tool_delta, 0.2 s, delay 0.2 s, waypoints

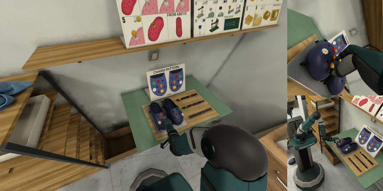R 182 702 309, 22 84 49, -26 -43 86, 10, tips 15 29 125, 15 66 126, 7 44 70. Base. Head 70 50. Camera 1618, 0 77 64, 100 0 0

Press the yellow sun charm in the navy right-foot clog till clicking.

R499500499500500500499t500500500m500500502 B499500500
